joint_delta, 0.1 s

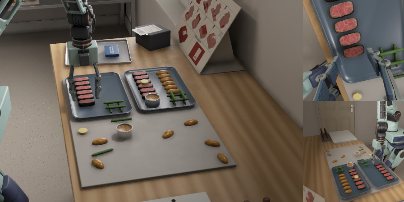R joints -25 36 29 115 -29 36 -24, 313 334 64, 0 0 -100, 99 14 0, 66. Torso joints 383. Base. Camera 410 -1186 894, 7 87 -50, 100 -8 0

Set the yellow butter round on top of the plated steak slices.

R555451502572513470484478 B500500500
